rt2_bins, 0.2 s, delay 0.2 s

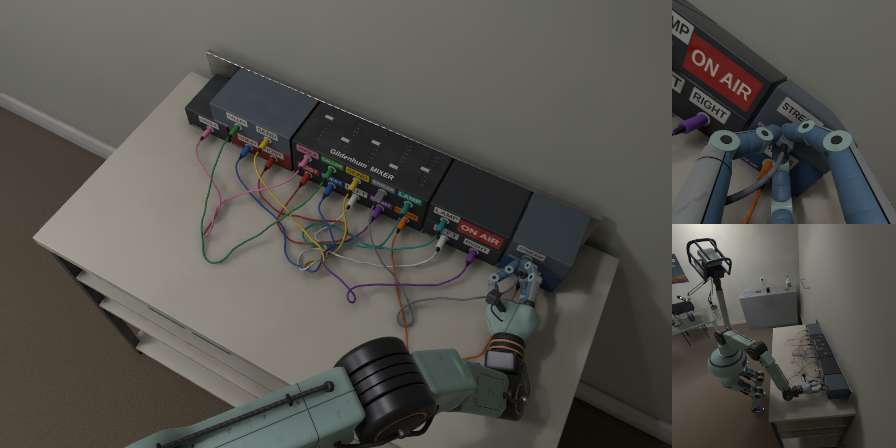R 668 -346 79, 98 18 0, 18 -98 9, 3, tips 0 -11 144, 9 3 144, -9 1 143. Base. Camera 64 -262 1046, 46 24 -86, 48 -88 2

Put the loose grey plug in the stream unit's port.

0 129 127 128 128 128 128 239 128 128 128 128 128 128 128 128 128 128 128 128
